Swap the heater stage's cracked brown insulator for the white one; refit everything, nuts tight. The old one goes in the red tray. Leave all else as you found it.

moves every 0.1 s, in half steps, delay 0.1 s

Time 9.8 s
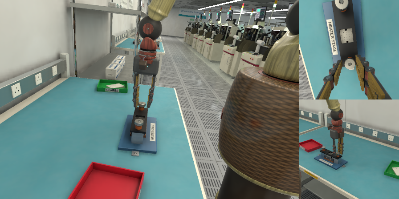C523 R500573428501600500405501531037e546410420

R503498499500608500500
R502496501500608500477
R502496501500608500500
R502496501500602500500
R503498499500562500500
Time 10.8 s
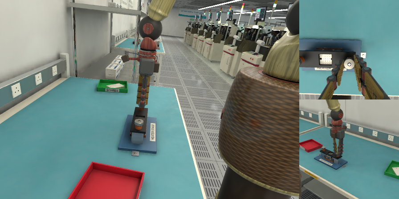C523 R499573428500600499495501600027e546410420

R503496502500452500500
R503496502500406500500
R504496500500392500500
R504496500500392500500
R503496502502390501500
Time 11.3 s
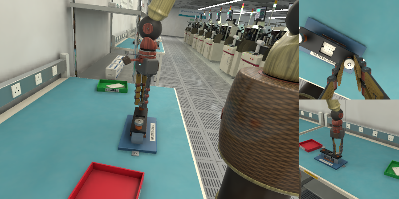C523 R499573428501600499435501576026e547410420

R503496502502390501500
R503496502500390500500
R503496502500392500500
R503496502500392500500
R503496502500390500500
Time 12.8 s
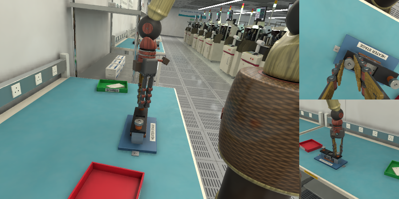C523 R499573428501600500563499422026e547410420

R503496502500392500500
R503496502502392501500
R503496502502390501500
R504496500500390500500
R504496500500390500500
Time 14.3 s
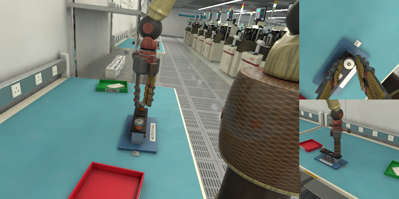C523 R499573428500600499590500543037e547410420

R502498501500608500500
R503498502500608500500
R503496502500608500500
R503496502500608500500
R503496502500608500500
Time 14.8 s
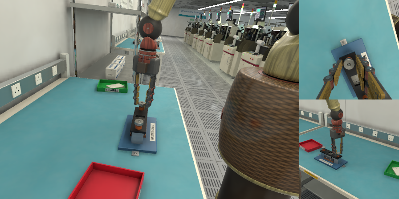C523 R499573428500600500584500445037e547410420

R502496501498608499500
R502496501499608502500
R503498502500608500500
R504498500500608500500
R503496502500608500500
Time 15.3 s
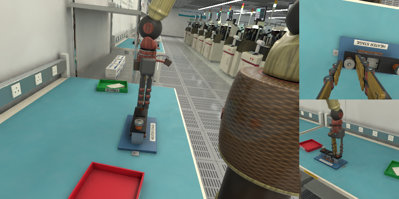C523 R499573429501600500496500400037e547410420

R503496502499608502500
R503496502499608502500
R504498500498608499500
R503498499498608499500
R503496499500608500500
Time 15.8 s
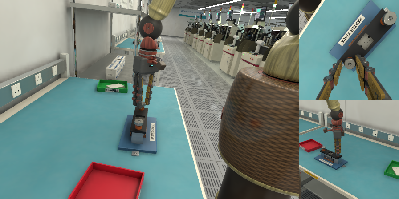C523 R500573429501600500413501451037e547410420

R503496499500606500500
R503496499500606500500
R502496501500608500500
R502496501499608502500
R503498499499608502500
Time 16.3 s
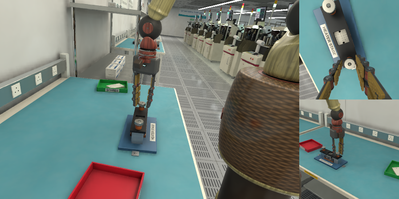C523 R499572428501600500413501549037e547410420

R503498499500608500476
R502496501500608500500
R502496501500600500500
R503496502500562500500
R503498502500522500500
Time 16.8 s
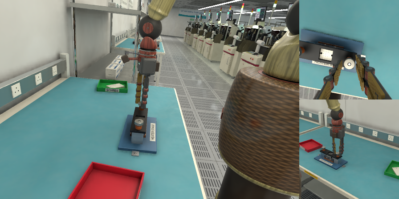C523 R499573428501600500490500599037e547410420

hold
hold
R503496499
hold
hold
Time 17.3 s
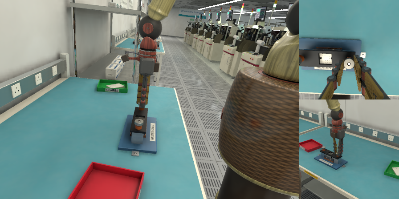C523 R499573428501600500494500600026e547410420

R503496499500454500500
R503496499500408500500
R503496499500390500500
R503496499500388500500
R504496500500390500500
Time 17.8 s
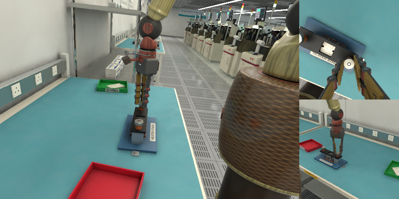C523 R499573428501600500435501576026e547410420

R504496500500390500500
R504496500500388500500
R504496500500388500500
R504496500500390500500
R504496500500390500500
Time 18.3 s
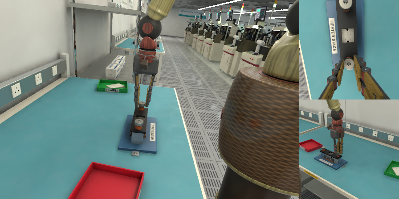C523 R499573429501600500402501483026e547410420

R506496501500390500500
R506496501500390500500
R506496501500388500500
R506496501500388500500
R505496503500390500500
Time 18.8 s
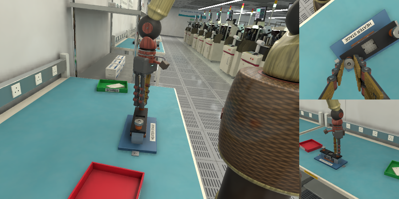C523 R499573428501600500465500406026e547410420

R505496503500390500500
R505496503500390500500
R505496503500388500500
R505496503500388500500
R505496503500390500500
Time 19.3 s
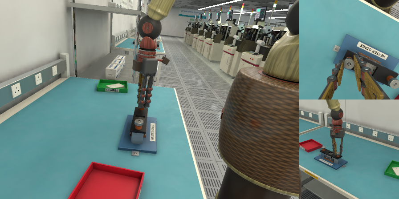C523 R499573428501600500563500422026e547410420

R502496504500390500500
R502496504500390500500
R502496504500388500500
R502496504500388500500
R502496504500390500500
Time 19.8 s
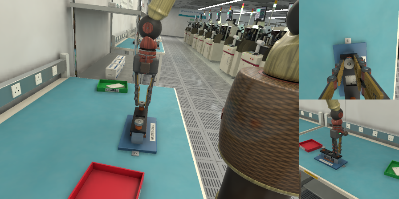C523 R499572428501600500599499515026e547410420

R502496504500390500500
R503496502500390500500
R503496502500398500511
R502496501500442500500
R502496501500498500500
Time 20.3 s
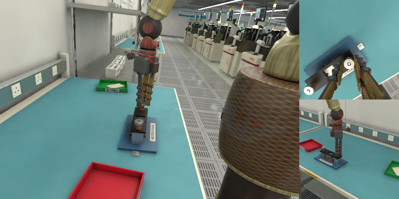C523 R499572428501600499545500589026e547410420

R502496501500552500500
R501496503500590500500
R501496503500606500500
R503498502500608500500
R503498502500608500500
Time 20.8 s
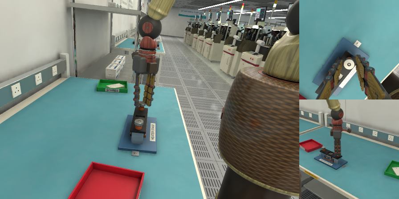C523 R499572428501600500590500543037e547410420

R503498502500608500500
R502496501500608500500
R502496501500608500500
R503496502500608500500
R503498502499608502500
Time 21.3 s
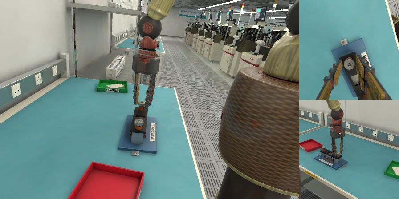C523 R499572429501600500584499445037e547410420

R504498500499608502500
R504496500500606500500
R503496502500606500500
R502498501498608499500
R504498500498608499500
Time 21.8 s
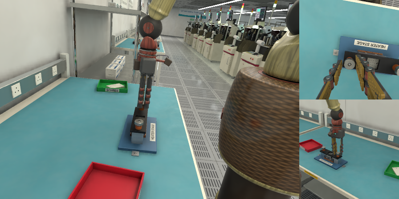C523 R499572429500600500497500400037e547410420

R504496500500608500500
R504496500500608500500
R503496499500608500500
R502498501500608500500
R502498501500608500500
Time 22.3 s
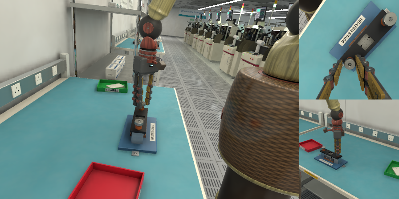C523 R500572428501600500413501450037e547410420

R503496502499608502500
R503496499499608502500
R503496499500608500500
R503498499500608500500
R502498501500608500500
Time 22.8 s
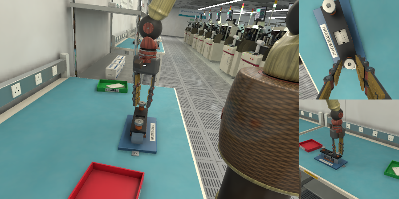C523 R500572428501600500413501549037e547410420

R502498501500606500477
R502496501499606502500
R502496501499600502500
R503496502500564500500
hold
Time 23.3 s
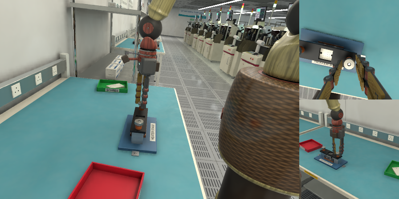C523 R499573428500600500489501599036e547410420

hold
hold
hold
hold
R502496501500454500500
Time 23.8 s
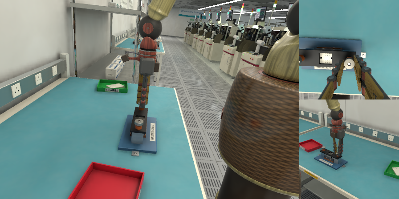C523 R499573428501600500493500600026e547410420

R503496502500408500500
R503496502500392500500
R503496502500392500500
R503496502500390500500
R503496502500390500500
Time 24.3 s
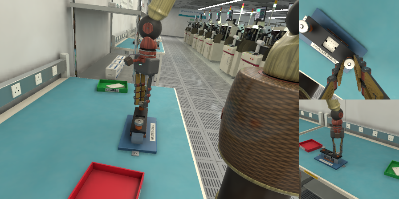C523 R500573428501600500420501560026e547410420

R503496502500390500500
R503496502500390500500
R503496502500392500500
R504496500500392500500
R504496500500390500500
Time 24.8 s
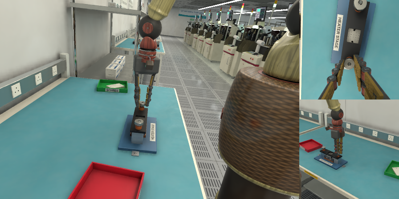C523 R499573429501600500407501462026e547410420

R504496500500390500500
R504496500500390500500
R504496500500390500500
R504496500500392500500
R504496500500392500500
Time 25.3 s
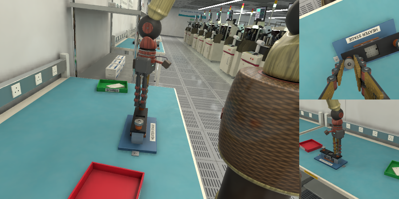C523 R499572429501600500486500401026e548410420

R506496501500390500500
R505496503500390500500
R505496503500390500500
R505496503500390500500
R505496503502392501500
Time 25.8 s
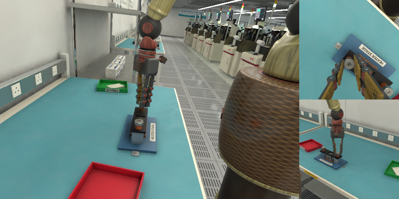C523 R499572428500600499578499438026e548410420

R503494502502392501500
R503494502502390501500
R503494502502390501504
R503492502502390501500
R503492502502390501500
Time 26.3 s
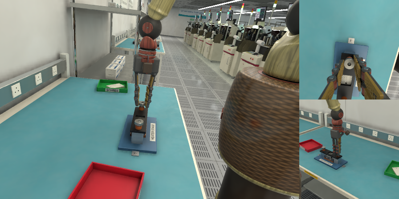C523 R499572428501600499594500535026e548410420

R503492502502390501500
R503490502502398501500
R503490502500438500500
R503490502500478500500
hold
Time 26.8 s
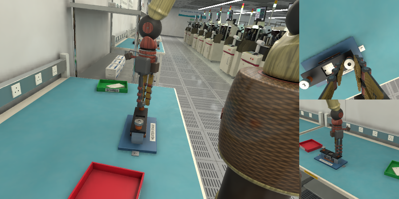C523 R499572428501600499540500591026e548410420

hold
hold
hold
R503496502500500500500
hold
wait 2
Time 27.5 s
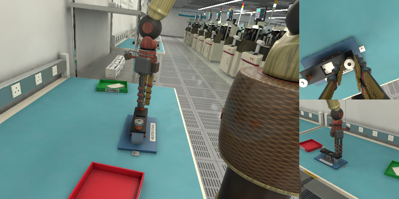C523 R499572428501600499539500592026e548410420

R502498501500500500500
hold
hold
hold
R502494501500508500511
R503492502499520502500
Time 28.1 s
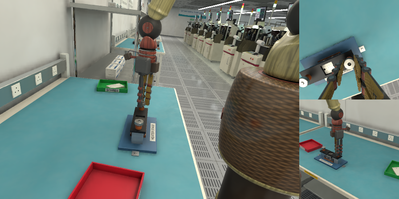C523 R499572428501600499541500591026e548410420

R503490502499556502500
R503492502500590500500
R502496501500606500500
R501498503500608500500
R501498503500608500500
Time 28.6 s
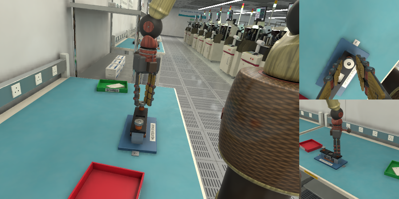C523 R499572428500600500594500535037e548409420

R502498501500610500500
R503496502500610500500
R503496502500608500500
R503498502500608500500
R504498500500610500500
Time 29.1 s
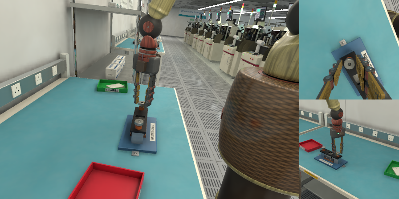C523 R499572429500600500578500437037e548410420

R504498500500610500500
R503496502500608500500
R503496502500608500500
R502496501499610502500
R502498501499610502500
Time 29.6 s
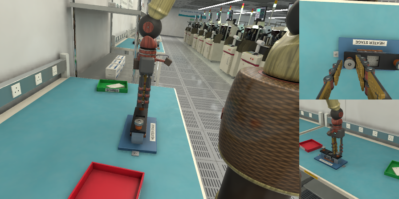C523 R499572429501600500486501401037e548410420

R503498502500608500500
R504498500500608500500
R503496499500608500500
R503496499500608500500
R503498499499610502500
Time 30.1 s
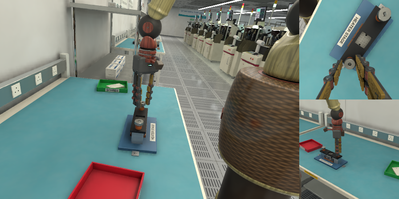C523 R499572428502600500408502461037e548410420

R504498500499610502500
R503496502500608500500
R502496501500608500500
R503498499500610500500
R503498499499610502500
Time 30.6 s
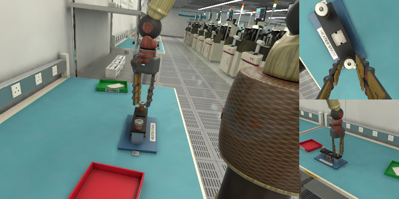C523 R500572428501600500420501560037e548410420

R503498499499608502476
R502496501500608500500
R502496501500600500500
R502498501500562500500
R502498501500522500500
